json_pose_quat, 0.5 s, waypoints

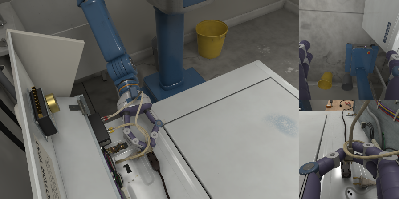R 725 -513 74, 94 -14 -30, -12 -99 8, 8, tips 0 -13 144, 12 12 146, -12 13 146. L 667 225 199, 0 0 -100, 0 -100 0, 126, tips 0 75 145, 12 -74 147, -12 -74 147. Camera 1080 -624 628, -64 24 -73, 43 90 -9
{"right": {"position": [0.725, -0.513, 0.074], "rotation": [0.068, 0.807, -0.022, 0.586], "gripper": 0.008, "thumb": [0.000, -0.013, 0.144], "index": [0.012, 0.012, 0.146], "middle": [-0.012, 0.013, 0.146]}, "left": {"position": [0.667, 0.225, 0.199], "rotation": [0.002, -1.000, 0.000, -0.001], "gripper": 0.126, "thumb": [0.000, 0.075, 0.145], "index": [0.012, -0.074, 0.147], "middle": [-0.012, -0.074, 0.147]}}

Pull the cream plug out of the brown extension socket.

{"right": {"position": [0.726, -0.528, 0.097], "rotation": [0.129, 0.811, -0.175, 0.544], "gripper": 0.000, "thumb": [0.000, 0.022, 0.122], "index": [0.012, -0.016, 0.131], "middle": [-0.012, -0.016, 0.131]}}
